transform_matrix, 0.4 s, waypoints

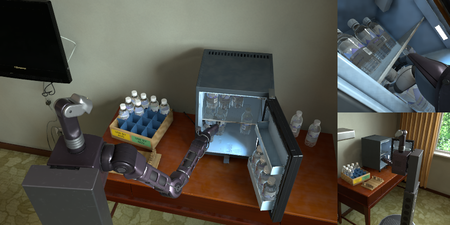R 569 -493 211, 97 24 -3, 24 -97 0, 42, tips 12 12 105, 20 67 105, 5 66 105, -9 34 55, -18 33 50. Base. Camera -762 -452 1425, 75 10 -66, 10 -99 -3
matrix: 0.033 0.238 0.971 0.569 0.008 -0.971 0.238 -0.493 0.999 0.000 -0.034 0.211; gripper: 0.042; thumb: 0.012 0.012 0.105; index: 0.020 0.067 0.105; middle: 0.005 0.066 0.105; ring: -0.009 0.034 0.055; little: -0.018 0.033 0.050
base: 0.000 0.000 0.000

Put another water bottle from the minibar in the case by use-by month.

matrix: 0.045 0.245 0.969 0.569 0.011 -0.970 0.245 -0.493 0.999 0.000 -0.046 0.211; gripper: 0.032; thumb: 0.012 0.017 0.105; index: 0.020 0.062 0.105; middle: 0.005 0.061 0.105; little: -0.018 0.033 0.048
base: 0.000 0.000 -0.001
